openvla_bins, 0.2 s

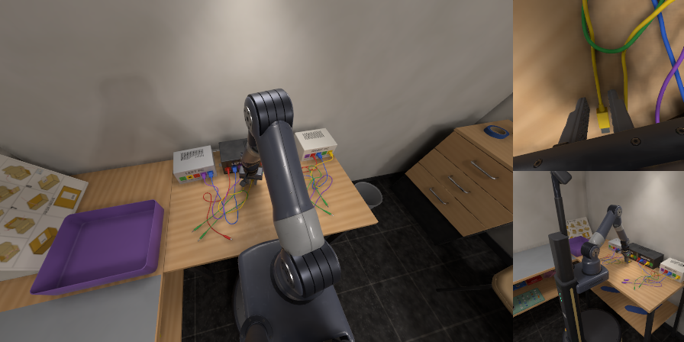R -24 59 905, 1 51 86, -99 -9 6, 27. Base. Head -12 53. Camera 770, 0 -61 -80

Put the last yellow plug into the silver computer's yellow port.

128 125 130 128 128 128 64 128 128 128 128 128
